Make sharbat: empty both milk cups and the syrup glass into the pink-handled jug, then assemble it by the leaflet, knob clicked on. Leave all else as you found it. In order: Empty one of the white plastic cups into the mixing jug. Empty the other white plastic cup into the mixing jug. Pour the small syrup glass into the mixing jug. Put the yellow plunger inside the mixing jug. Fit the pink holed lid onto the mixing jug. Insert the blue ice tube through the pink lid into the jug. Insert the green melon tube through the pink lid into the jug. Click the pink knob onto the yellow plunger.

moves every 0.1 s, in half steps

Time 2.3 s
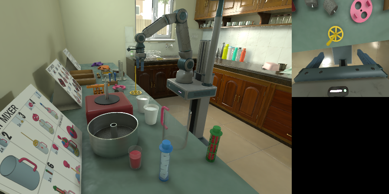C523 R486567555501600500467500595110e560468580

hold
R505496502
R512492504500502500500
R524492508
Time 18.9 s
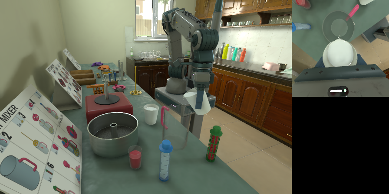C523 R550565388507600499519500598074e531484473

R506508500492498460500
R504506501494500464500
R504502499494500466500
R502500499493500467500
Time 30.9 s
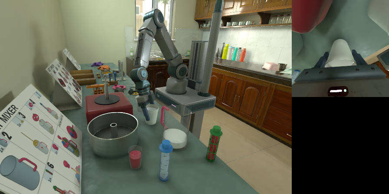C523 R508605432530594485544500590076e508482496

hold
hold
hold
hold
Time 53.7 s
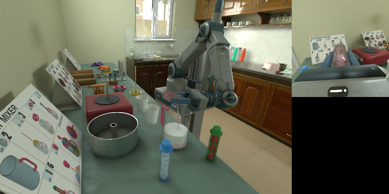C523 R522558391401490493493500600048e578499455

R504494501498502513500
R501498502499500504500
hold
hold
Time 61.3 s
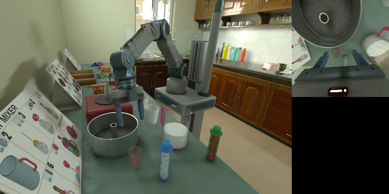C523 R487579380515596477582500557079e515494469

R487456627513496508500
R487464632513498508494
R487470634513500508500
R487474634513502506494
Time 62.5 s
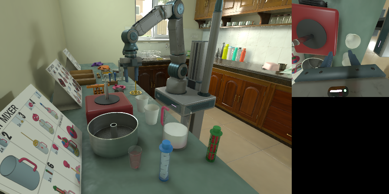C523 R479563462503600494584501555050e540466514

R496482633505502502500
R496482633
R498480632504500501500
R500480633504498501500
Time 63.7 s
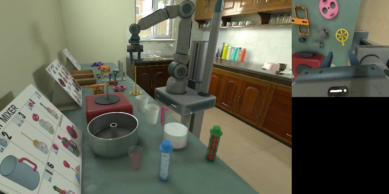C523 R478552541500600499583500556050e560464531

R499500534
R499500515
hold
hold
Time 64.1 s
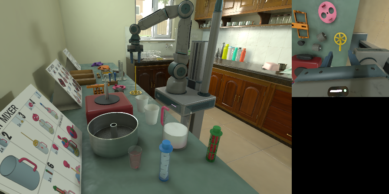C523 R477552545500600500583500556050e560464531

hold
hold
R500516500
R498536501
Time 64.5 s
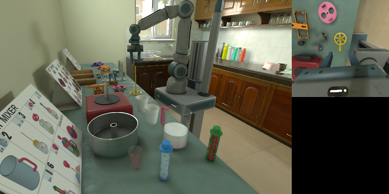C523 R478553545500600500583500556050e559464531

R498558501
R498568501
R500554500
R500532500
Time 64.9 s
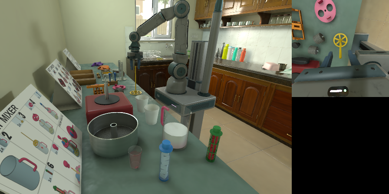C523 R477565545500600500583500556050e553464529

R500514500
hold
hold
R500498500500500500460
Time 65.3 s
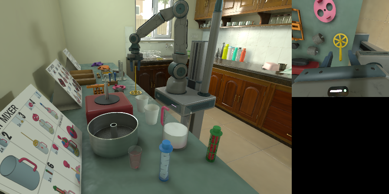C523 R477567545500600500583500556050e552464529

R500500500500500500460
R500500500500500500465
hold
hold
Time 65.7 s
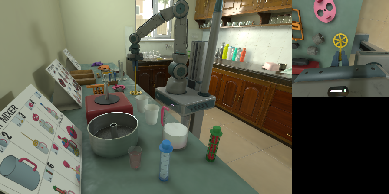C523 R477567545500600500583500556007e552464529

hold
hold
hold
hold
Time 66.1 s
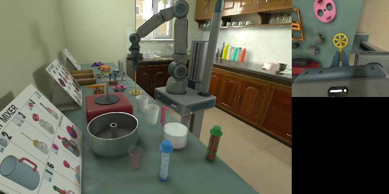C523 R477567545500600500583500556007e552464529

hold
R501492497
R502482493
R507466476
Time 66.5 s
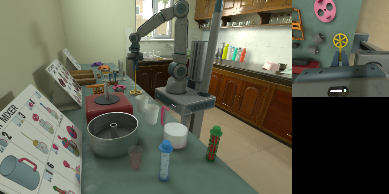C523 R477566545500600500583500556007e553464529

R513454457500502500500
R522446431
R529444407500502500500
R534446393500502500500
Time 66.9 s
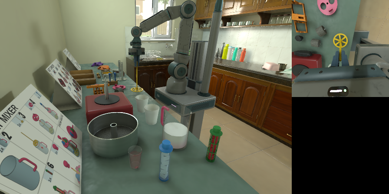C523 R482555531500600501584500555007e564465532

R538448385498504501500
R541450382497504499500
R543450381
R544450383497502499500
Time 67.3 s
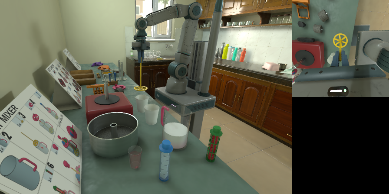C523 R489546511500600501585500553007e572466534

R546450384498504501500
R551446387
R556444387499502498500
R557446391
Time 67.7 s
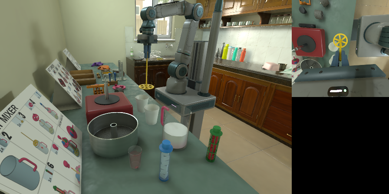C523 R501533484500600501586500551007e574466534

R557448391497502499500
R558452387
R556458383
R549468379500498500500
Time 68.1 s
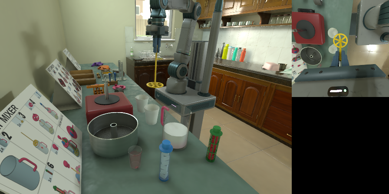C523 R513523461500600500586500551007e569465530

R544476377
R540484372497496499500
R535490369
R530496369497496499500
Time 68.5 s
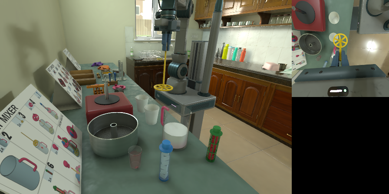C523 R522519435500600501585500552007e553464518

R528502367
R527508365497496499500
R524512369498496501500
R520516383498496501500
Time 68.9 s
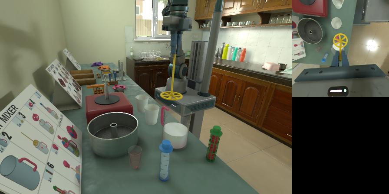C523 R528520408500600500584500555007e536471495

R516518401
R510516431
R506514456
R502508480
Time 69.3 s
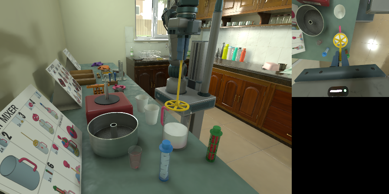C523 R531523392500600500583500555007e533479480

R500502494
R499500498500498500500
hold
hold
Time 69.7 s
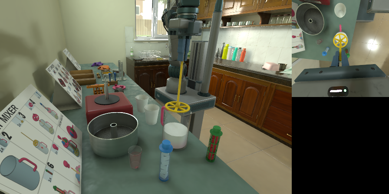C523 R531523391500600500583500556007e533480478

hold
R501504502
R503510501
R503524503502500499500
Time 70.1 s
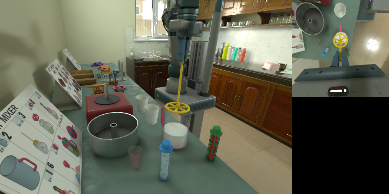C523 R532524391500600500583501556007e533479479

R503536503
R503554501
R500568500
R500580500
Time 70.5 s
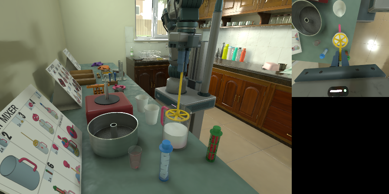C523 R532535392500600501583500556007e532479479

R500584500
R501580502
R499574503
R499566503e485510493
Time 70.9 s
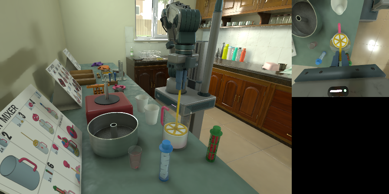C523 R532552392500600501583500556007e531480479

R500560500
R500548500
R500538500
R501524502
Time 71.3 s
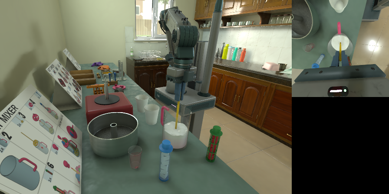C523 R532563392500600501583500556007e528482477

R501514502
R500504500
hold
hold
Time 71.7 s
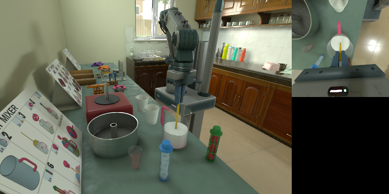C523 R532565392500600501583500556007e528482477

hold
hold
hold
hold
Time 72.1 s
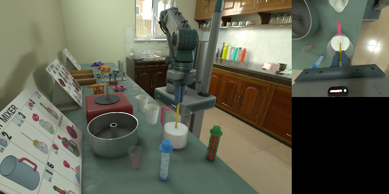C523 R532565392500600501583500556007e528482477

hold
hold
hold
hold
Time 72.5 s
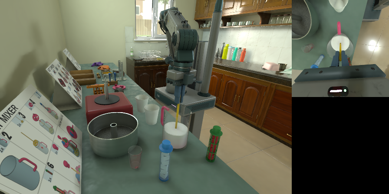C523 R532565392500600501583500556007e528482477

hold
hold
hold
hold
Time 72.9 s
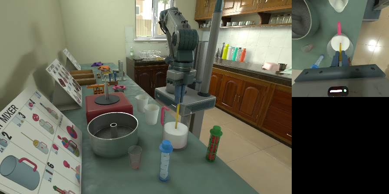C523 R532565392500600501583500556007e528482477

hold
hold
hold
hold
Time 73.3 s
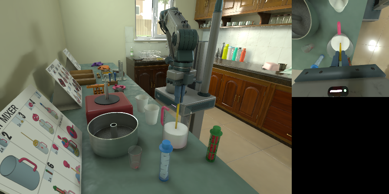C523 R532565392500600501583500556007e528482477

hold
hold
hold
hold
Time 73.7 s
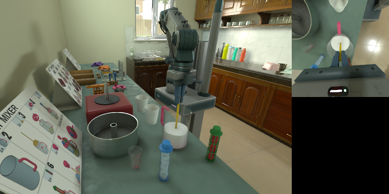C523 R532565392500600501583500556007e528482477

hold
hold
hold
hold
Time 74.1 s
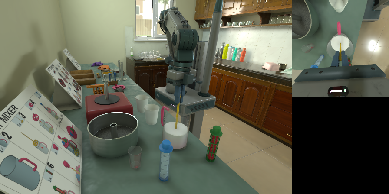C523 R532565392500600501583500556007e528482477

hold
hold
hold
hold
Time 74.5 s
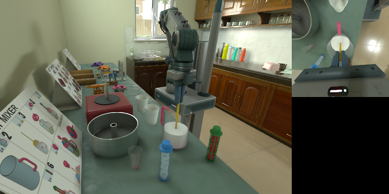C523 R532565392500600501583500556007e528482477

hold
hold
hold
hold
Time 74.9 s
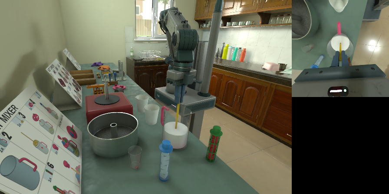C523 R532565392500600501583500556007e528482477

hold
hold
hold
hold
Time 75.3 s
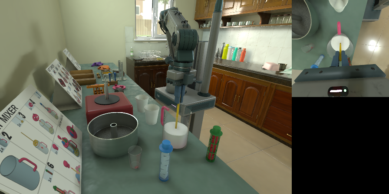C523 R532565392500600501583500556007e528482477

hold
hold
hold
hold
